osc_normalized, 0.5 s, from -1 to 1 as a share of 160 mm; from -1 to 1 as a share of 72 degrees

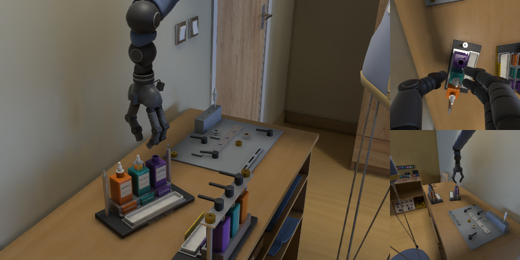R 786 -167 217, 0 0 -100, -76 66 0, 35, tips 0 -29 177, 15 28 178, -15 28 178. Base. Camera 705 1090 841, -5 -90 -43, -100 5 1

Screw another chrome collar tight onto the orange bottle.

[-0.497, -0.535, 0.000, 0.005, 0.001, 0.107, 0.54, 0.000, 0.000, 0.000, 0.000, 0.000, 0.000, 0.000, 0.000, 0.000, 0.000, 0.000, 0.000]
